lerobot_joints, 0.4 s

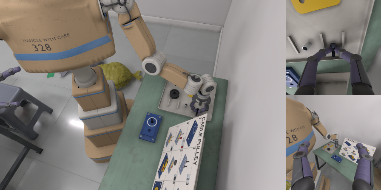R joints 37 47 -12 121 -61 39 159, 301 -115 522, -13 99 -7, 99 13 0, 126, tips 0 -74 146, 0 74 147. L joints 25 14 53 55 38 -79 147, 296 578 23, 7 -4 -100, 54 84 0, 4, tips 0 11 146, 0 -10 146. Torso joints 623. Base. Camera 735 254 993, -54 4 -84, 20 98 -8
{"right_j1.pos": 36.9, "right_j2.pos": 47.3, "right_j3.pos": -11.8, "right_j4.pos": 121.4, "right_j5.pos": -60.5, "right_j6.pos": 39.5, "right_j7.pos": 159.3, "right_grip.pos": 100, "right_thumb_x.pos": 0.0, "right_thumb_y.pos": -74.4, "right_thumb_z.pos": 146.1, "right_index_x.pos": 0.0, "right_index_y.pos": 73.6, "right_index_z.pos": 146.7, "left_j1.pos": 25.2, "left_j2.pos": 14.0, "left_j3.pos": 52.9, "left_j4.pos": 55.3, "left_j5.pos": 38.0, "left_j6.pos": -78.5, "left_j7.pos": 146.8, "left_grip.pos": 3, "left_thumb_x.pos": 0.0, "left_thumb_y.pos": 10.5, "left_thumb_z.pos": 145.8, "left_index_x.pos": 0.0, "left_index_y.pos": -10.5, "left_index_z.pos": 146.4, "t1.pos": 623.2, "forward.pos": 0.0, "left.pos": 0.0, "turn_left.pos": 0.0}

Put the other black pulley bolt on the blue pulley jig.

{"right_j1.pos": 36.9, "right_j2.pos": 47.3, "right_j3.pos": -11.8, "right_j4.pos": 121.3, "right_j5.pos": -60.5, "right_j6.pos": 39.5, "right_j7.pos": 159.3, "right_grip.pos": 100, "right_thumb_x.pos": 0.0, "right_thumb_y.pos": -74.4, "right_thumb_z.pos": 146.1, "right_index_x.pos": 0.0, "right_index_y.pos": 73.6, "right_index_z.pos": 146.8, "left_j1.pos": 24.2, "left_j2.pos": 15.1, "left_j3.pos": 55.7, "left_j4.pos": 56.0, "left_j5.pos": 30.4, "left_j6.pos": -82.5, "left_j7.pos": 137.2, "left_grip.pos": 0, "left_thumb_x.pos": 0.0, "left_thumb_y.pos": 2.3, "left_thumb_z.pos": 142.2, "left_index_x.pos": 0.0, "left_index_y.pos": 2.1, "left_index_z.pos": 141.3, "t1.pos": 623.2, "forward.pos": 0.3, "left.pos": 0.1, "turn_left.pos": 0.0}
